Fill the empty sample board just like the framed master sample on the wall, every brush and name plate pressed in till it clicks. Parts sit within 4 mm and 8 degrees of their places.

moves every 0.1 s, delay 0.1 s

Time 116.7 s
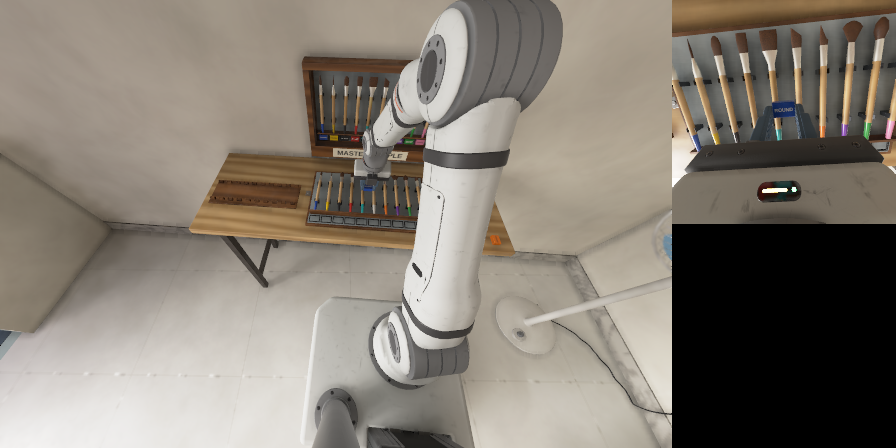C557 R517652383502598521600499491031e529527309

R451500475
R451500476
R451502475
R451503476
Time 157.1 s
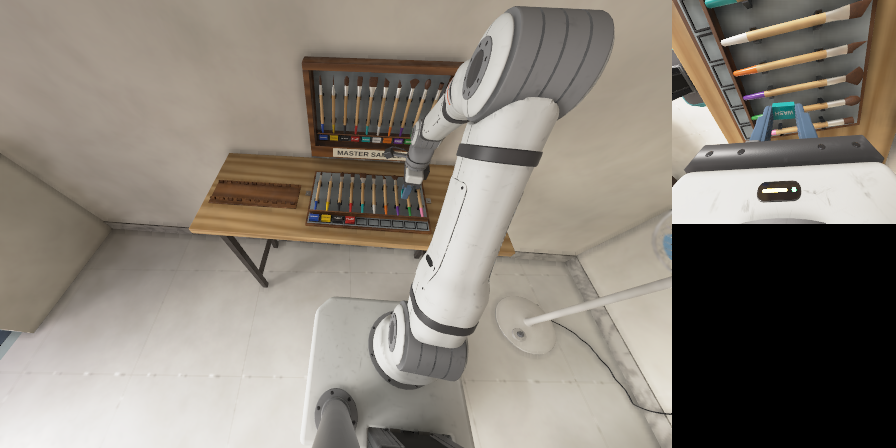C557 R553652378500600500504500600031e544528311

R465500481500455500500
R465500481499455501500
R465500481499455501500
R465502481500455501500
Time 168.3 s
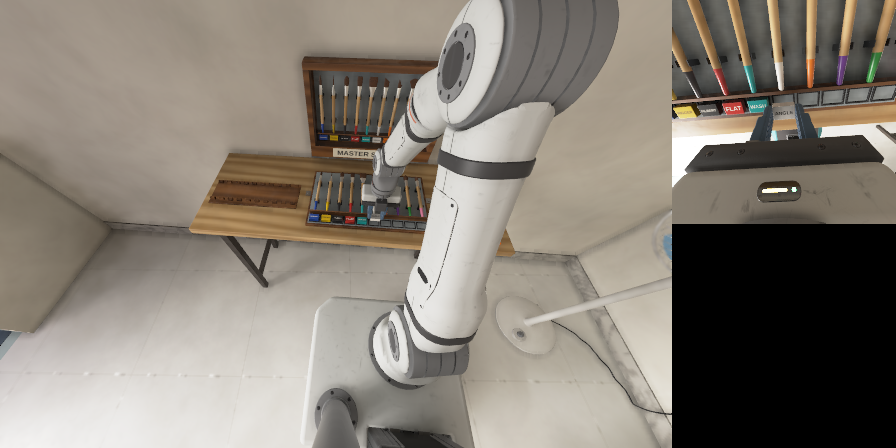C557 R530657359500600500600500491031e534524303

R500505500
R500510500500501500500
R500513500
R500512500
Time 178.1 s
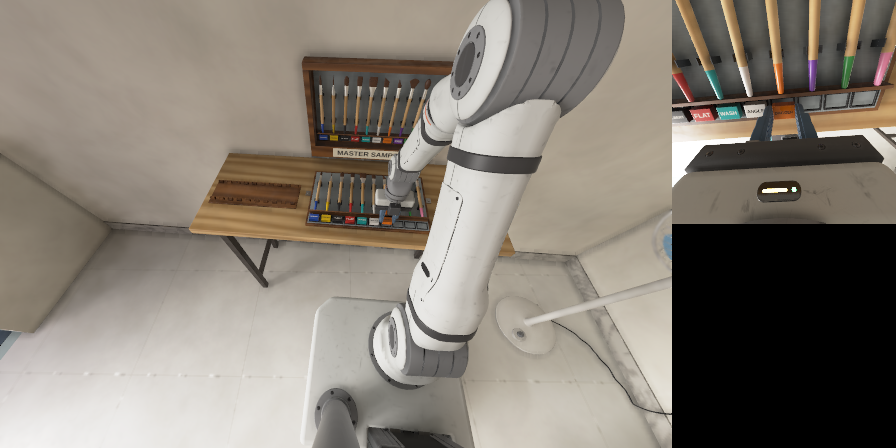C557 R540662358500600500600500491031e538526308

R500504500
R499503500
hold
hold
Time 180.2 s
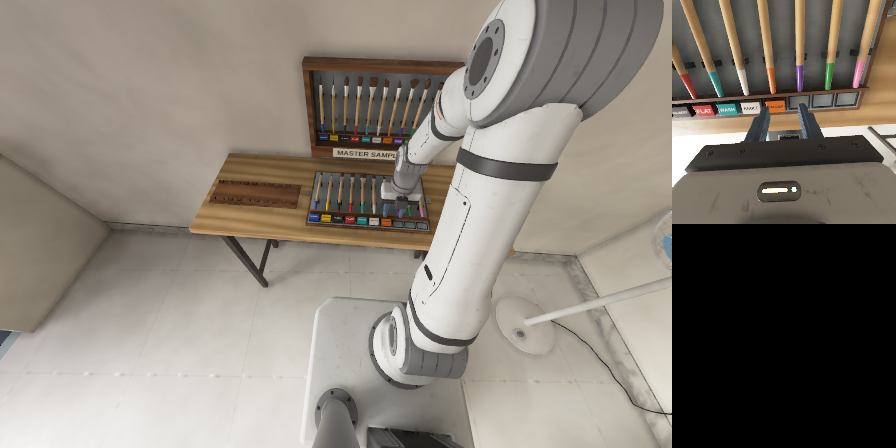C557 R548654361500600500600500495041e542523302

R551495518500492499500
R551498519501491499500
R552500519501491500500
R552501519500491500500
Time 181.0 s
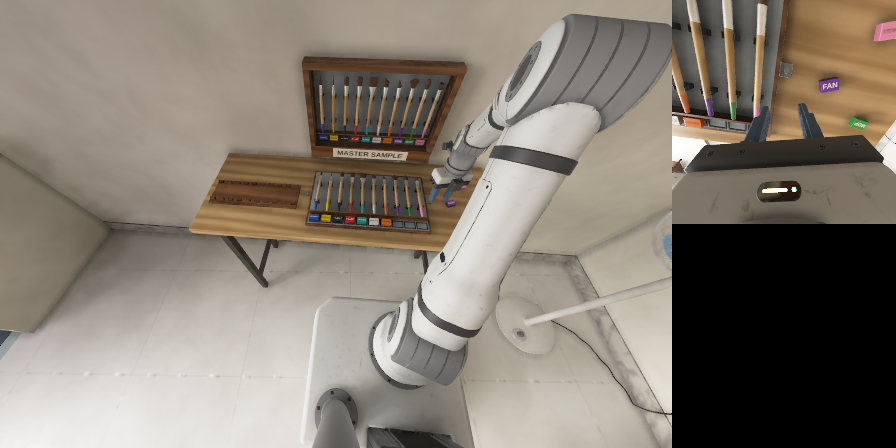C557 R593654377499600500598501521041e563534314

R538516513501494499500
R526515509501495499500
R513512505
R505509502
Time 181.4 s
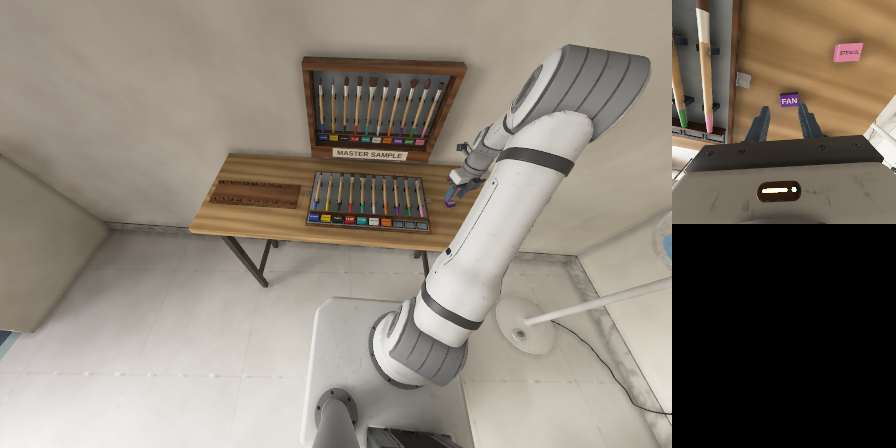C557 R605660381499600500596501528041e570541320

R501504501
hold
hold
R499503500
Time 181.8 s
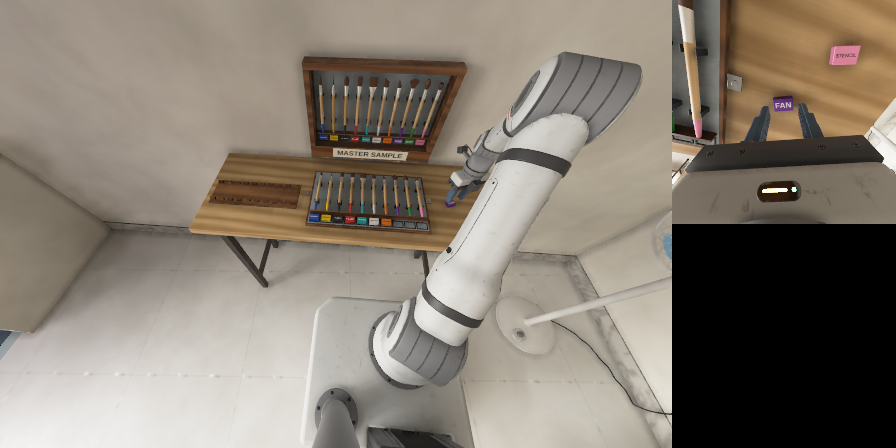C557 R605661382500600500596500528041e571541320

R499507500
R499511500
R499512500
R499510500
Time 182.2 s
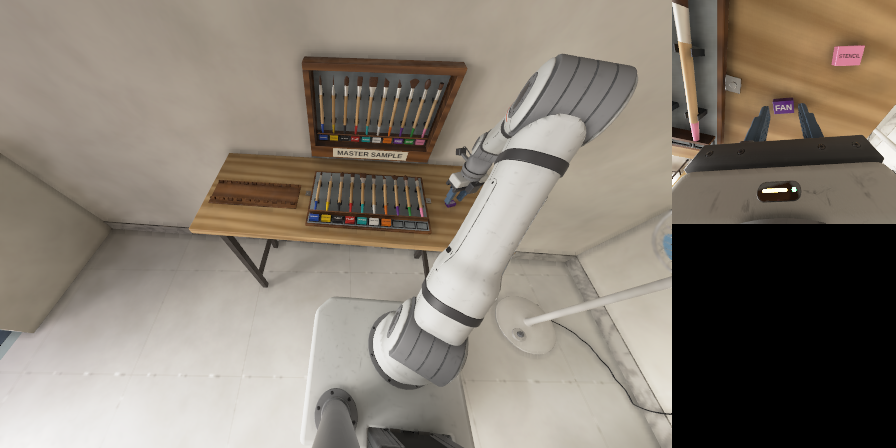C557 R605665382500600500596500528041e571543322

R500507500
hold
R500501500
R500500500500500500460
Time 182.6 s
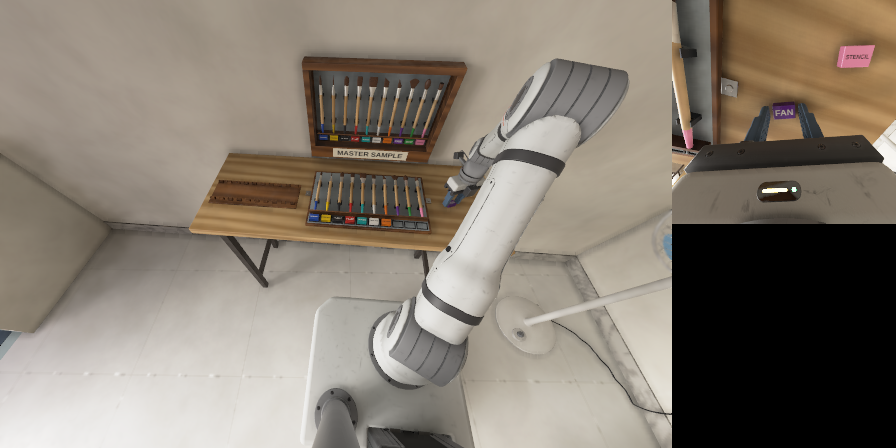C557 R605667382500600500596500528041e572544323

hold
hold
hold
hold
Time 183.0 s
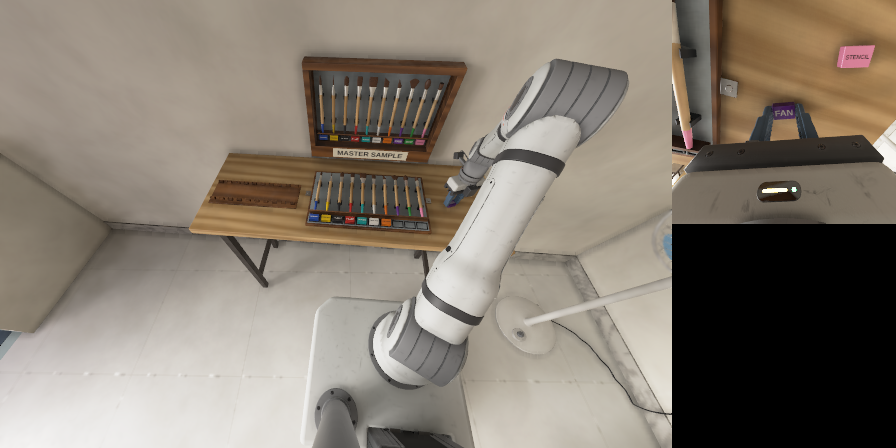C557 R605667382500600500596500528031e572544323

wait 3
R500495500
R500489500
R498482499
R495477498500501500500
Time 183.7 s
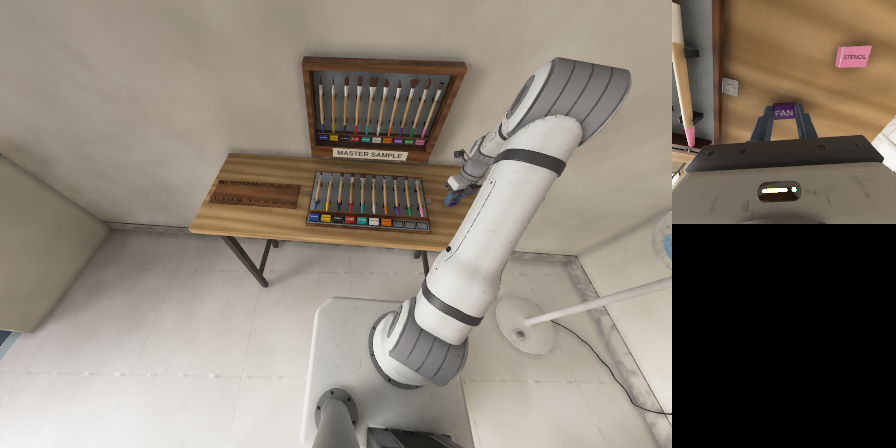C557 R604663382500600500596500528031e571542321

R486475493500503500500
R475475488500505500500
R462480483500508500500
R453486479499509500500
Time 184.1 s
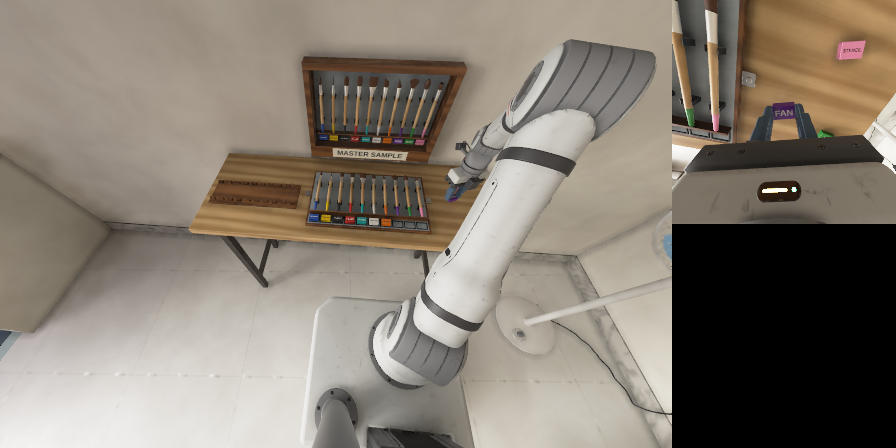C557 R597654378500600501597500522031e563534314

R449493477499510500500
R448497476500510500500
R448501476500510501500
R449503477499510501500
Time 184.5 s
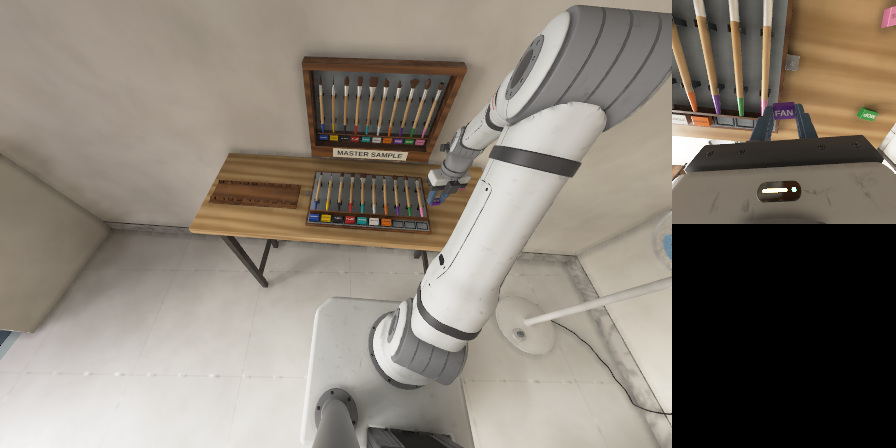C557 R573652368501600501600499507031e552526306

R450506478499510501500
R453508479500509501500
R462509482500508501500
R474508488500506500500
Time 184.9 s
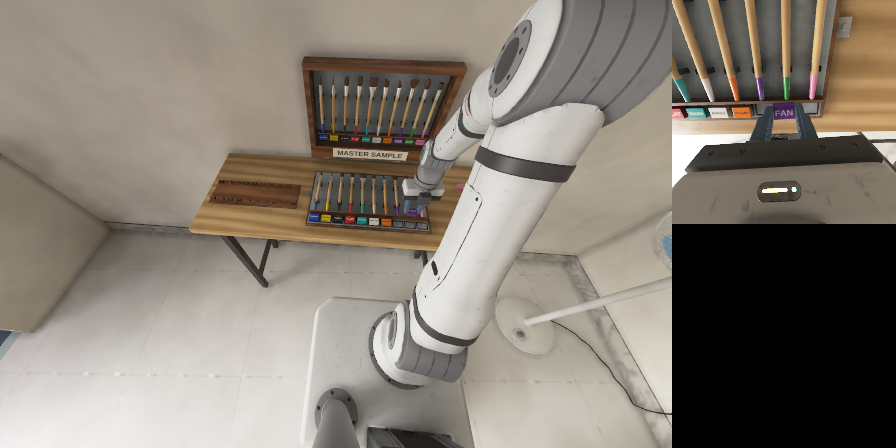C557 R556655360500600500600500495031e544523302

R486507494
R495505498
R499503499
hold
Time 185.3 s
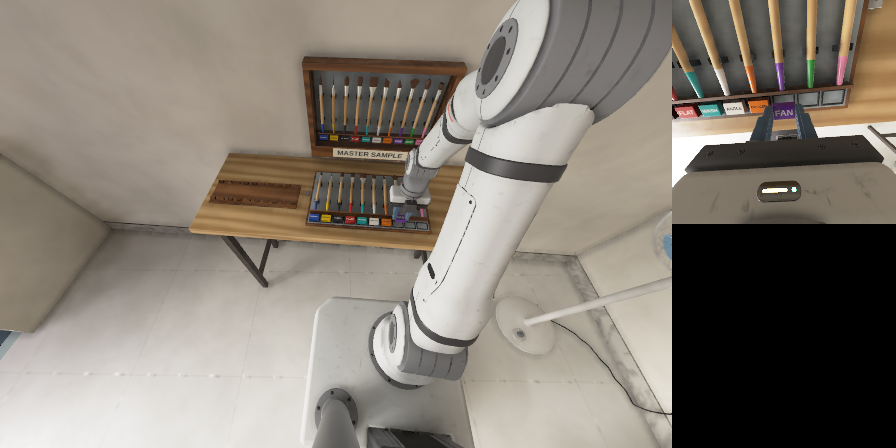C557 R550657357500600500600500491031e543524302

hold
hold
R501505500
R502510501
R502512501
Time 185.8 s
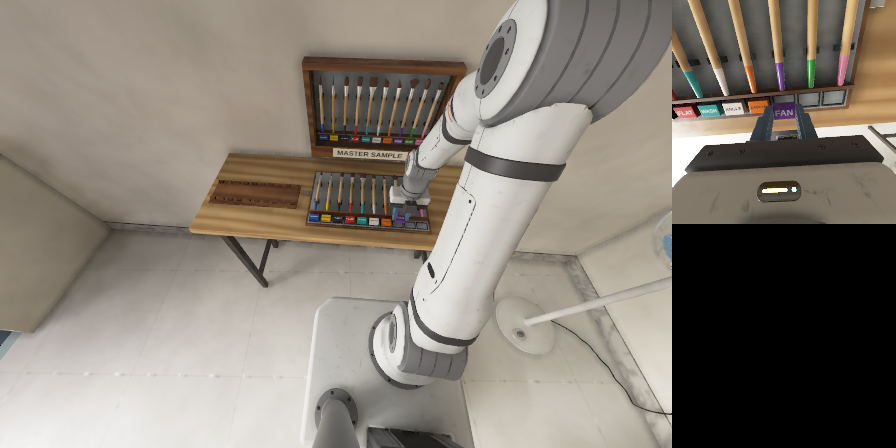C557 R551659358500600500600500491031e543524304

R501511500
R499508499
R499506500
R499504500
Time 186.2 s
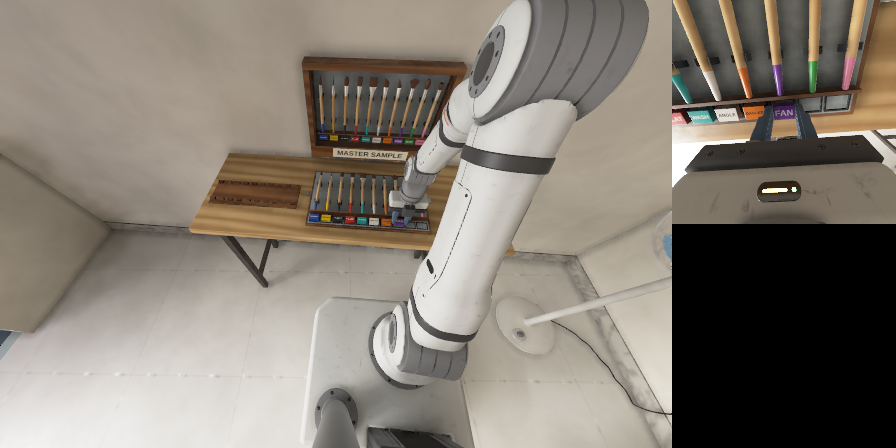C557 R551663358500600500600500491031e543526307

R500503500
hold
hold
R500501500500500500510
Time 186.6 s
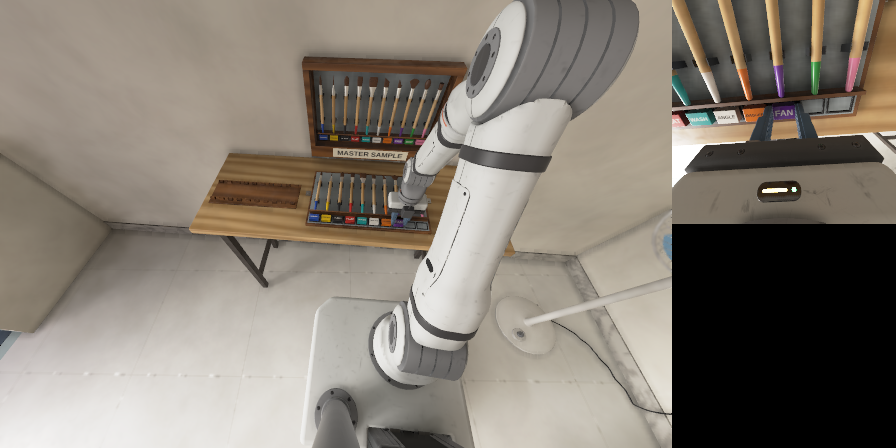C557 R551664358500600500600500491031e544526308

R500501500500500500503
hold
hold
hold
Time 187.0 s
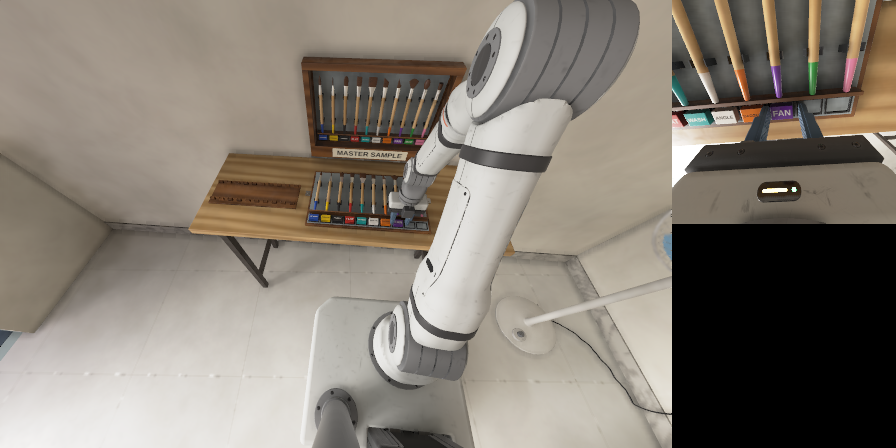C557 R551664358500600500600500491035e544527308

hold
hold
hold
R500496500
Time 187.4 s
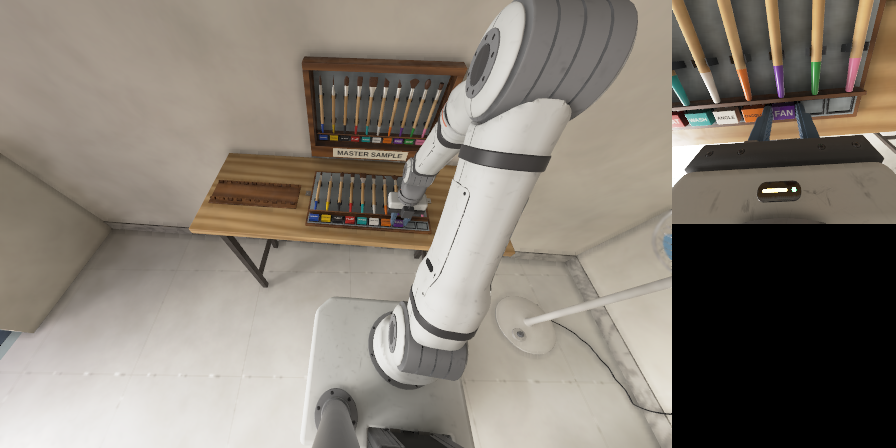C557 R551664358500600500600500491034e544527308

R500491500
R501486500500501500500
R503482500500504500507
R510480501500512500500
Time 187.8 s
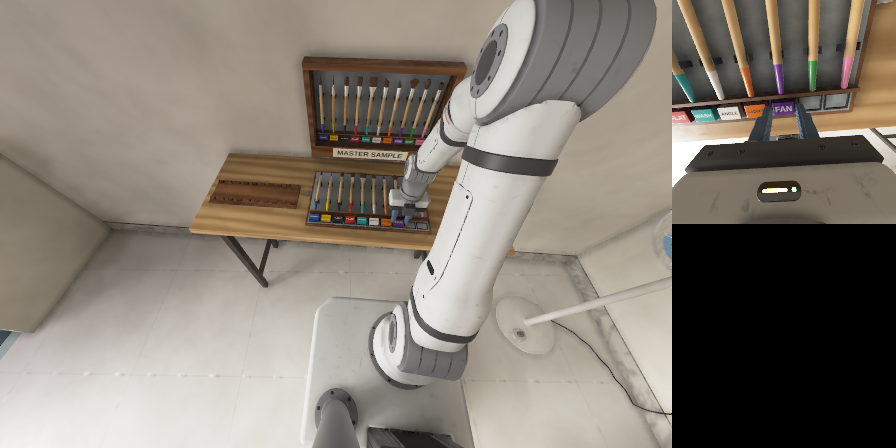C557 R552658358500600500599500487034e543524304

R518481501500522500500
R527485502500533500500
R532489502499540500500
R535494502499544500500
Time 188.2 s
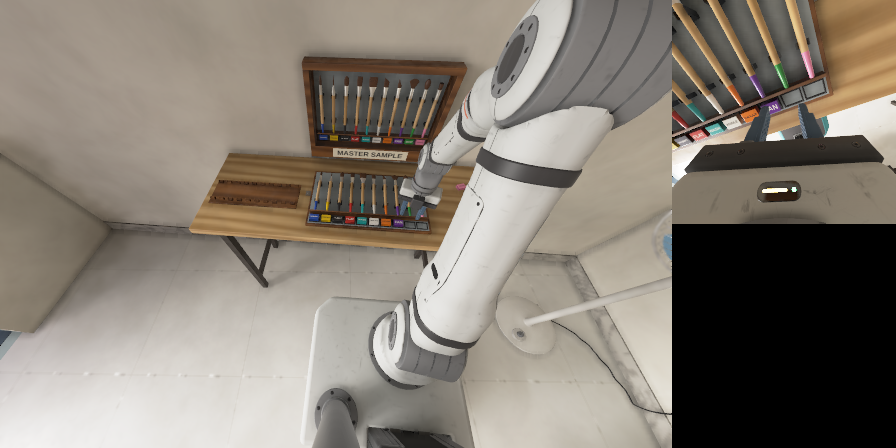C557 R563652358500600500581500442041e546523300

R536498502500545500500
R537500502500545500500
R537500502500545500500
R536500503500546499500
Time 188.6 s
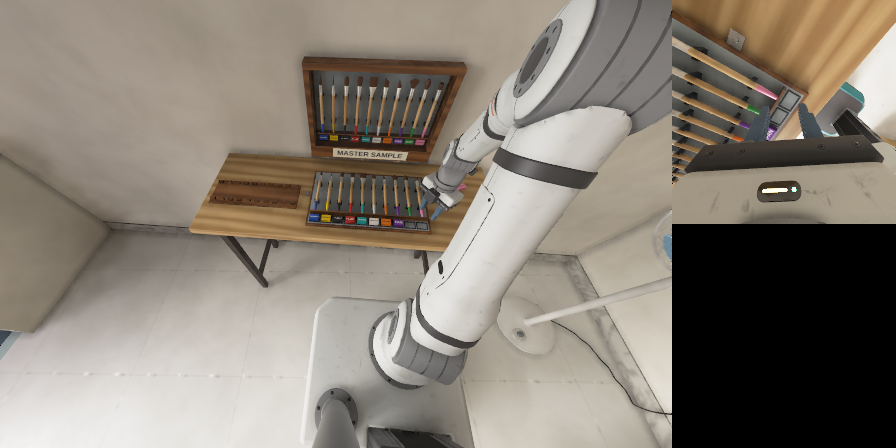C557 R576652359499600500536500407041e553524301

R536500503499546499500
R536501502499545500500
R537500502500545500500
R536500502500545499500
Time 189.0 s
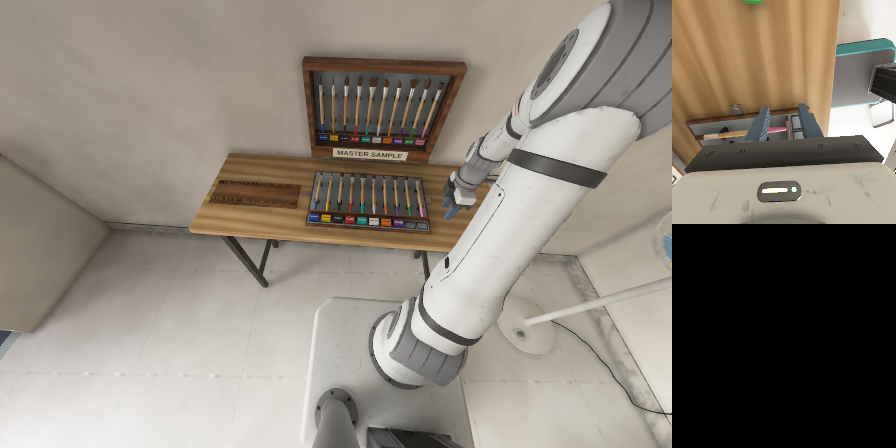C557 R592652360499600500472500404041e560527303

R536500502500545499500
R536500502500545499500
R536500502500546500500
R536503502499546500500
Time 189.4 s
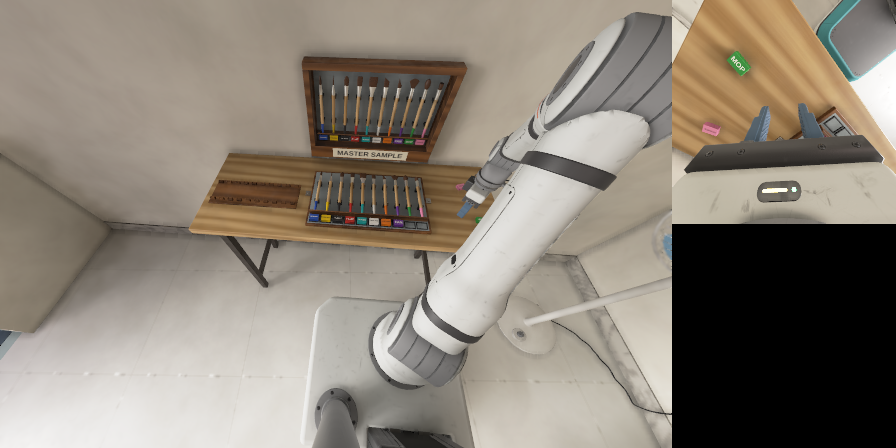C557 R609652361499600500414499449041e568530305

R536506503499545500500
R535511503500544499500
R533513502500541499500
R526515501500533499500
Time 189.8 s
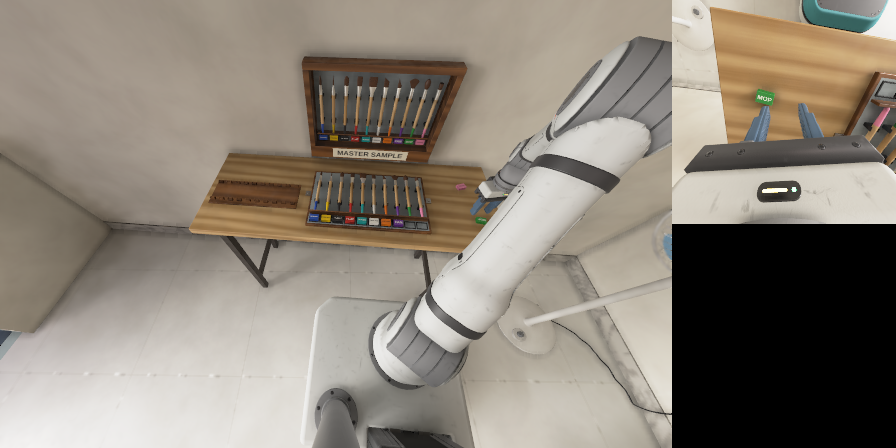C557 R623657362500600500400500507041e577536308

R519515501500523500500
R509512500500513500500
R504508500
R501504500500501499500
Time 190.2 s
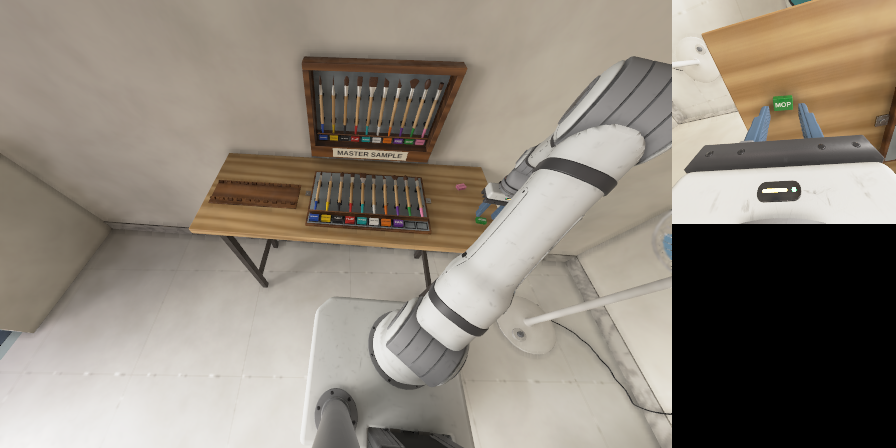C557 R626661362499600500403499523041e581540310

hold
hold
hold
R500503500
R500507500
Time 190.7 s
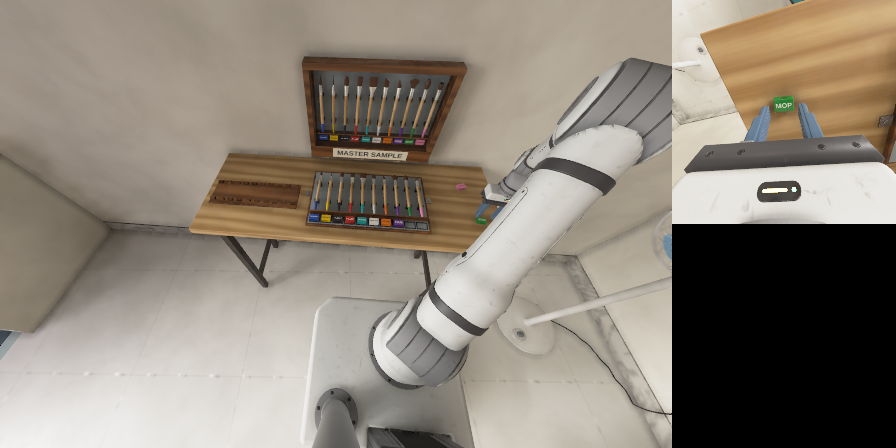C557 R627662362500600500403500523041e581540311

R500511499
R499512499
R500510500
R500507500
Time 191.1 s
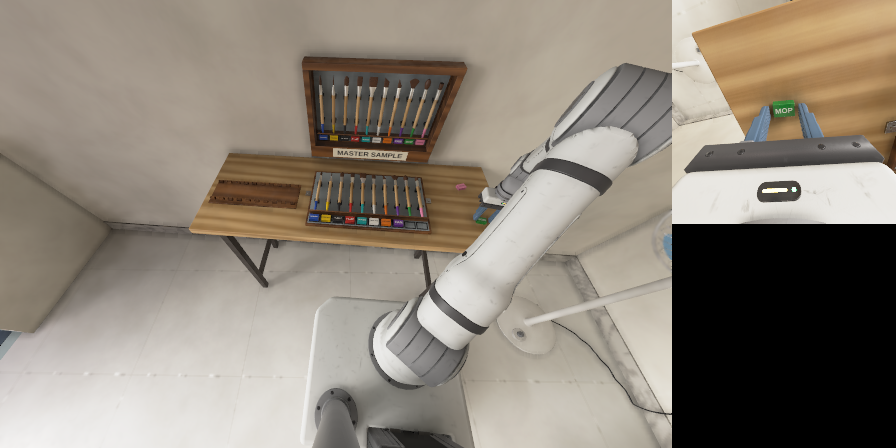C557 R627667362500600500403500523041e583542312

hold
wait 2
R500500500500500500460
hold
hold
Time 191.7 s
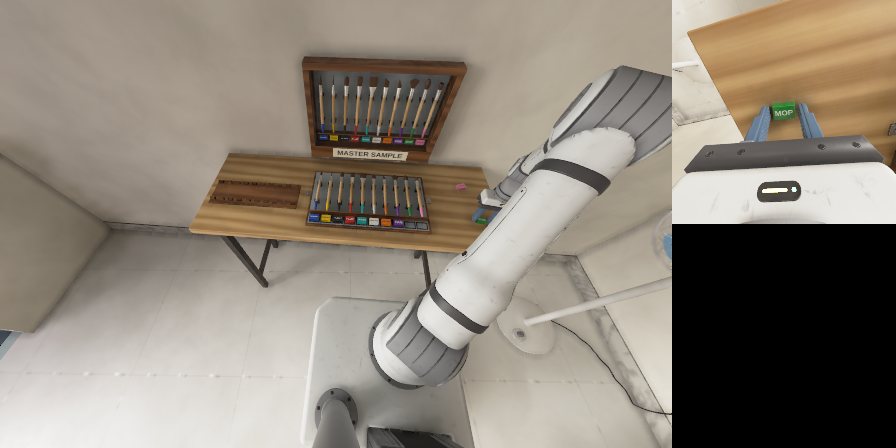C557 R627667362500600500403500523036e583543313

hold
hold
hold
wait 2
R500495500
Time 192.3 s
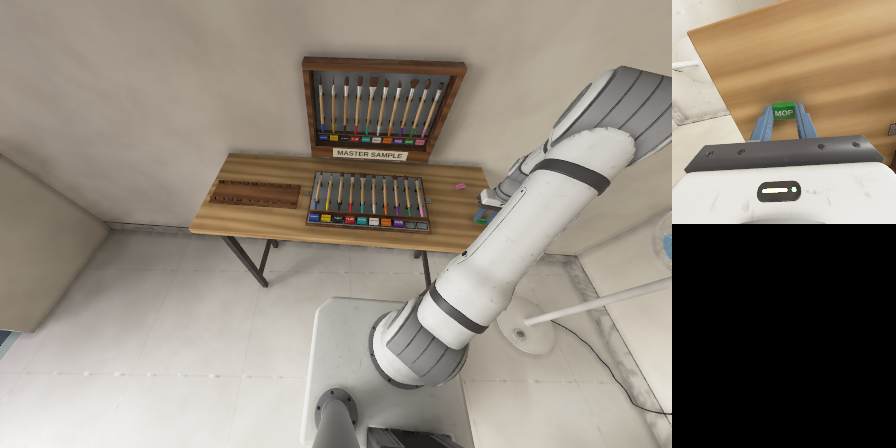C557 R626667362500600500403500523031e583543313

R500489500
R499482500500498500500
R497477500500496500500
R491475499500488500500
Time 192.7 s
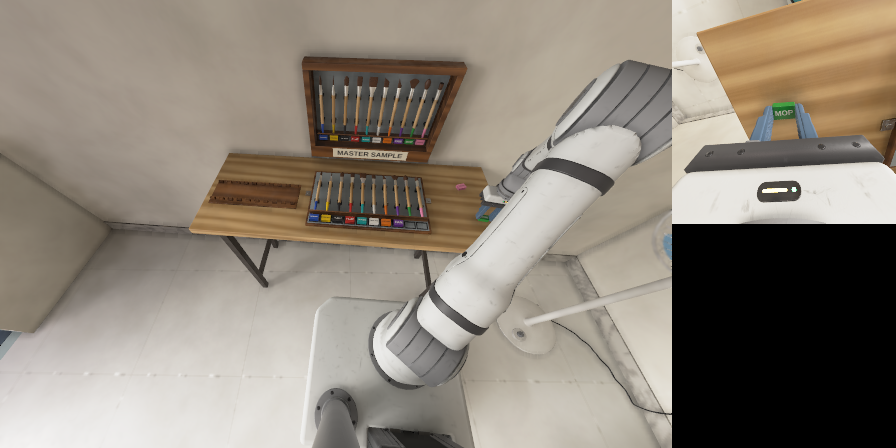C557 R626659362500600500402500519031e581539310

R485475498500478500500
R477480498500467500500
R472486498500460501500
R469493497500456501500
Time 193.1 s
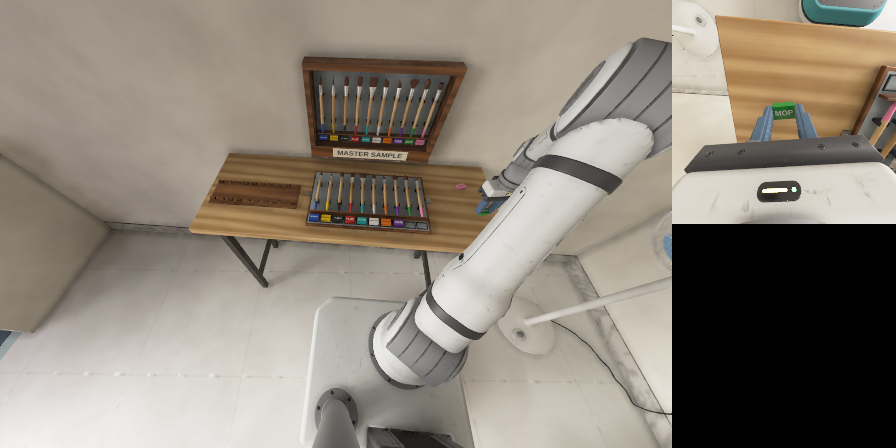C557 R617652361500600500403500478031e573533306

R469497497500455500500
R468499497500454500500
R468500498500454501500
R469500497500455501500
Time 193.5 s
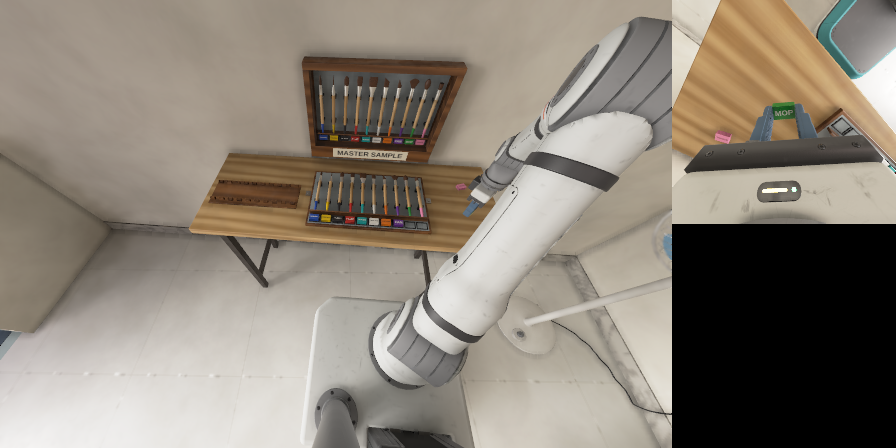C557 R604652360500600500437500423031e566529304

R469500497501455501500
R469499497501455500500
R469500497500454500500
R469500497500454500500
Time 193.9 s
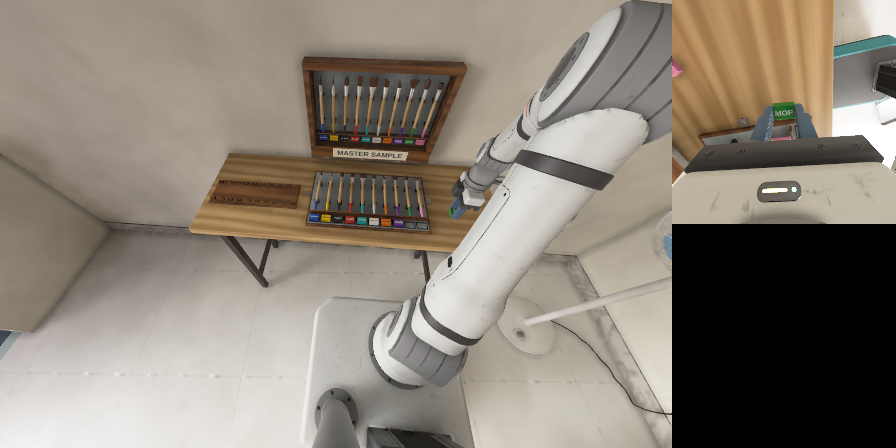C557 R591652359500600500497500400031e560526302

R469500498500455501500
R469499497500455501500
R469500497500454500500
R469501497500454500500
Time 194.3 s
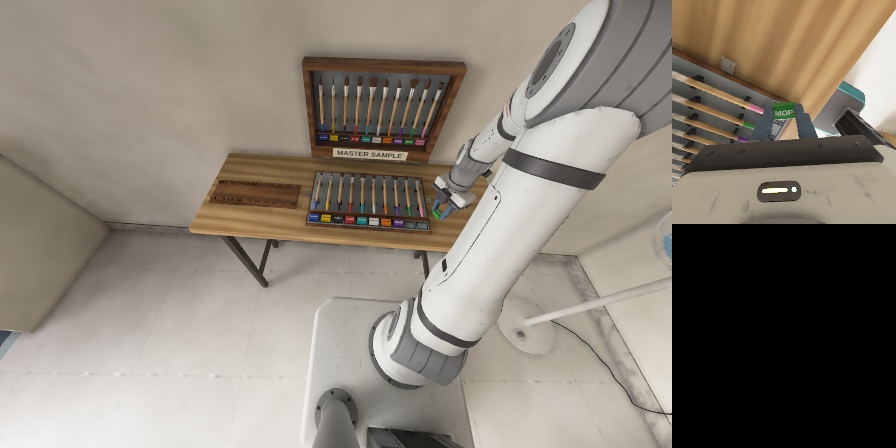C557 R577652358500600500565500424031e554524300

R469503498500455500500
R469506497500456501500
R471508497500459501500
R478508498500467501500
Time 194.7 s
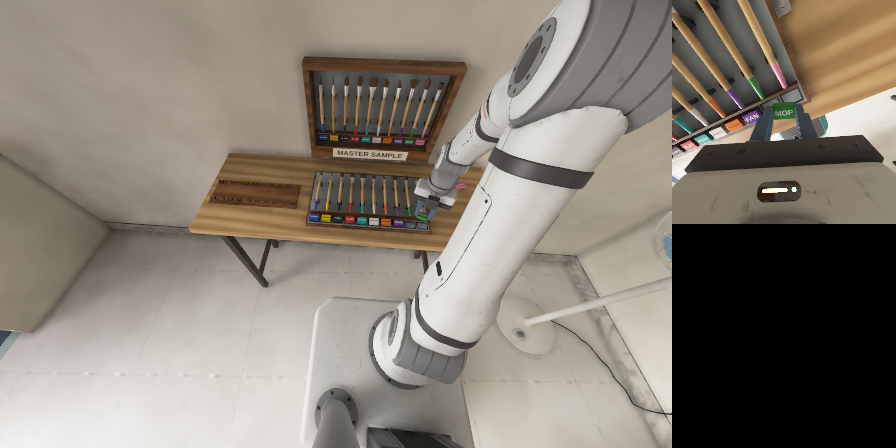C557 R564654357500600500597500475031e549523300

R485508499500477500500
R492507499500487500500
R496505499
hold
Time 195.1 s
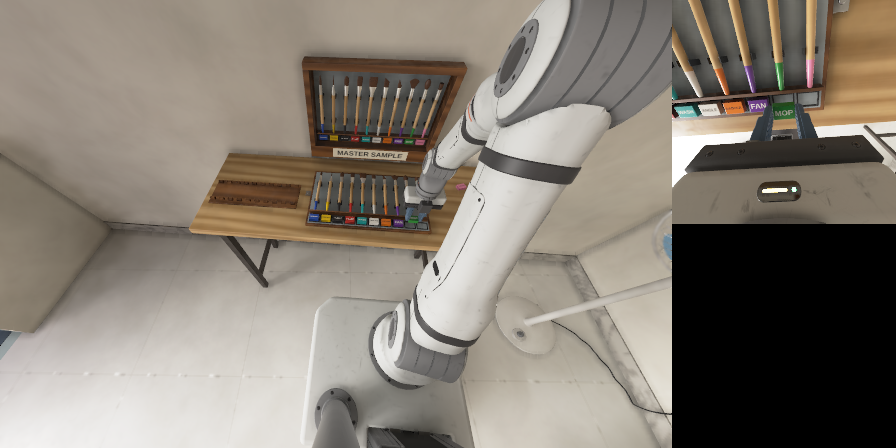C557 R561657356500600500600500492031e547524302

hold
hold
R501505501
R502510501
R501513501
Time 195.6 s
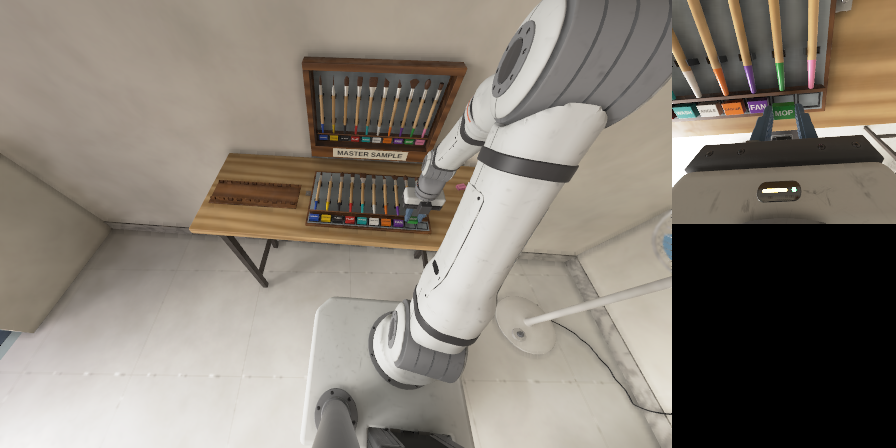C557 R561660357500600500600500491031e548525304

R500512500
R499509500501500500500
R500506499
R500504500
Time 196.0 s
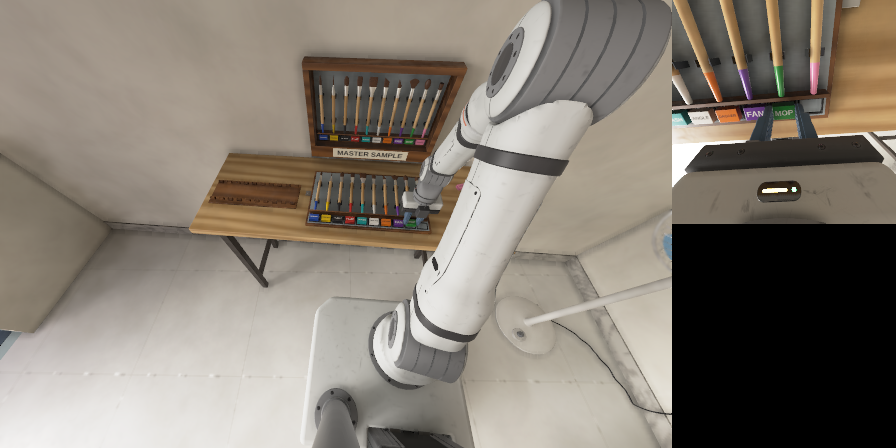C557 R561663357500600500600500491031e549527307

R500503500
hold
hold
R500500500500500500510
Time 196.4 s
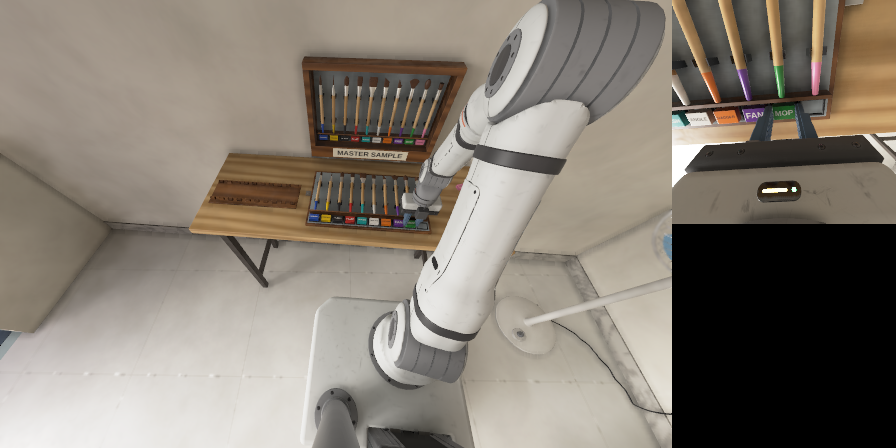C557 R561664357500600500600500491031e549527308

R500500500500500500503
hold
hold
hold
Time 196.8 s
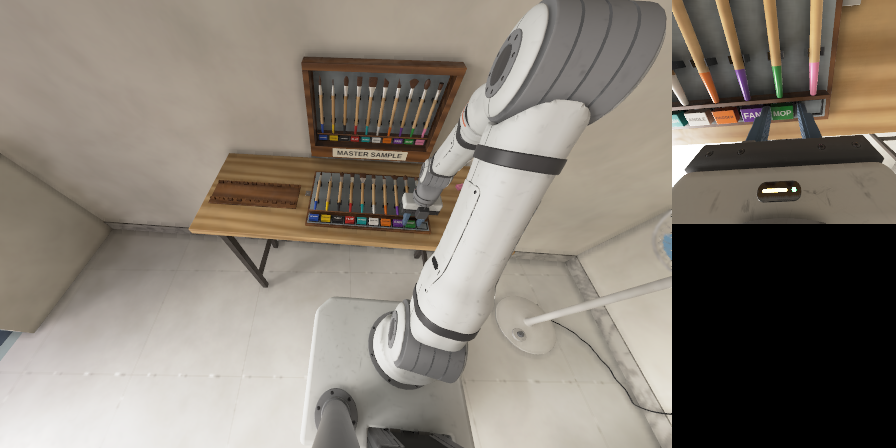C557 R561664357500600500600500491034e549527308

hold
hold
hold
hold
R500496500
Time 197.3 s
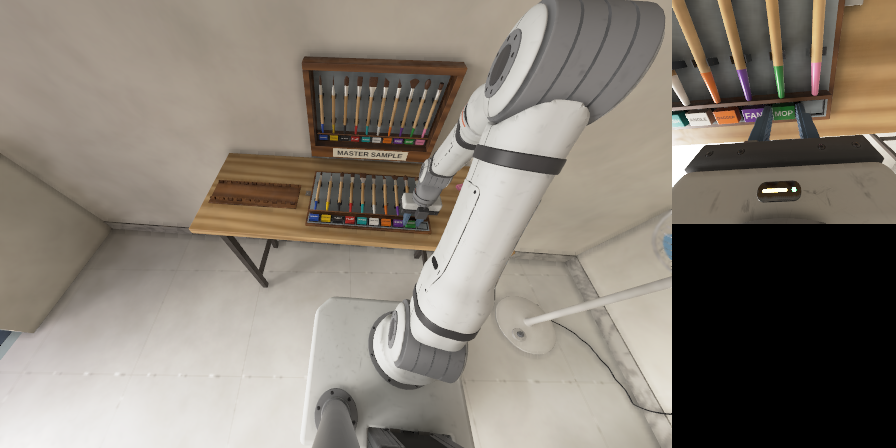C557 R561664357500600500600500491034e549527308

R500491500
R501486501
R504482503500500500507
R511480509500498500500
